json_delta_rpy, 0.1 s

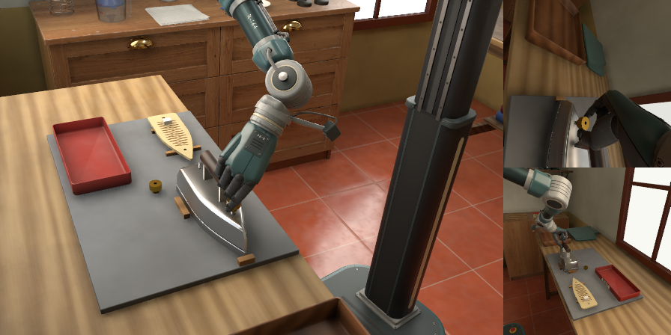R 512 20 103, 23 -30 -93, 80 60 0, 11, tips 16 28 124, 15 64 126, 7 45 63, -10 43 56, -22 42 51. Base. Camera 946 622 669, -51 -66 -55, -81 59 5

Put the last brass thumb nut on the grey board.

{"arm": {"position": {"x": -0.9, "y": 0.7, "z": 3.6}, "grip": 0.00}}
